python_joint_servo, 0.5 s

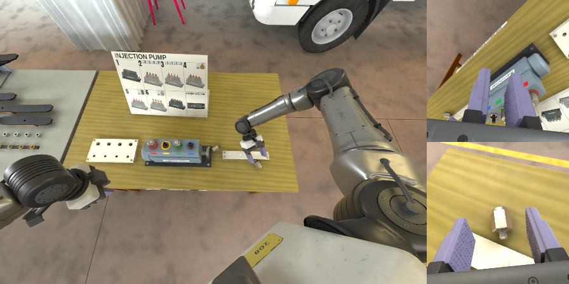R joints 68 51 -123 93 116 -81 37, 262 -331 63, -84 10 -53, 12 99 0, 60. L joints 103 49 -111 124 91 -76 -18, 424 204 319, 0 0 -100, 100 -2 0, 20. Torso joints 442. Base. Camera 207 -33 786, 31 -22 -93, -57 -82 0
right.servo_j([1.181, 0.887, -2.154, 1.617, 2.026, -1.420, 0.650])
right.gripper.move(0.060)
left.servo_j([1.798, 0.857, -1.934, 2.168, 1.585, -1.332, -0.306])
left.gripper.move(0.020)
torso.move(0.442)
base.move(0.000, 0.000, 0.000)

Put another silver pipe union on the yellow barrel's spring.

right.servo_j([1.104, 0.834, -2.180, 1.559, 1.996, -1.354, 0.615])
right.gripper.move(0.045)
left.servo_j([1.795, 0.856, -1.935, 2.167, 1.581, -1.329, -0.305])
torso.move(0.443)
